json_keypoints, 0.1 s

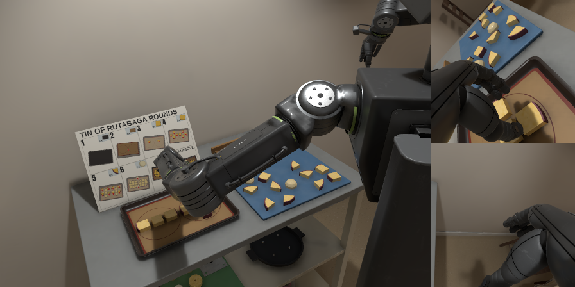R 568 21 429, 0 0 -100, 100 0 0, 81, tips 13 -10 103, 18 89 104, 3 90 105, -11 90 102, -24 88 86. L 203 529 84, 0 0 -100, -65 76 0, 42, tips 13 -12 105, 20 -67 106, 5 -67 105, -8 -34 55, -18 -33 50. Base. Camera -582 280 781, 83 21 -51, 21 -98 -6
{"right": {"points": [568.5, 21.6, 549.4, 517.9, 21.4, 429.5, 618.5, 21.4, 429.3], "thumb": [12.5, -10.4, 103.3], "index": [17.8, 89.0, 104.3], "middle": [3.3, 89.6, 105.3], "ring": [-10.5, 89.9, 102.2], "little": [-23.7, 87.8, 85.8]}, "left": {"points": [203.1, 528.3, 204.0, 183.2, 552.5, 84.1, 223.6, 505.4, 84.0], "thumb": [12.7, -12.1, 104.7], "index": [20.2, -66.7, 105.6], "middle": [4.7, -67.0, 105.4], "ring": [-8.5, -34.2, 55.4], "little": [-17.8, -32.7, 49.6]}, "base": [0.0, 0.0, 0.000]}

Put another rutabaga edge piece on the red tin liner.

{"right": {"points": [568.7, 21.0, 549.4, 518.1, 20.8, 429.5, 618.7, 20.7, 429.3]}, "left": {"points": [203.1, 528.2, 204.0, 183.2, 552.3, 84.1, 223.4, 505.2, 83.9], "thumb": [12.8, -11.7, 104.6], "index": [20.2, -66.8, 105.6], "ring": [-8.5, -33.3, 55.9], "little": [-17.6, -33.1, 49.8]}, "base": [-0.5, 0.9, 0.003]}
